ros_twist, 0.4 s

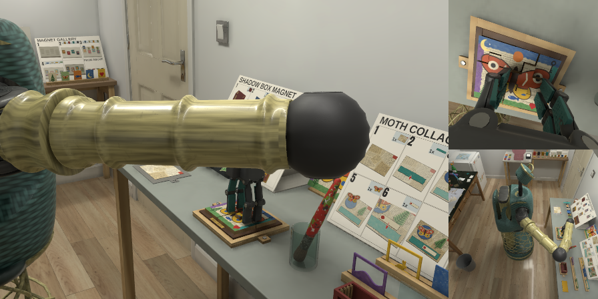R 579 -229 845, -5 0 -100, -7 -100 0, 58. Camera -67 -1032 1355, 56 76 -33, 81 -59 1

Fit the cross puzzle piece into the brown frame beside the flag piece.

twist: {linear: {x: 0.000, y: 0.001, z: -0.004}, angular: {x: -0.02, y: 0.00, z: 0.00}}
gripper: {position: 0.068}
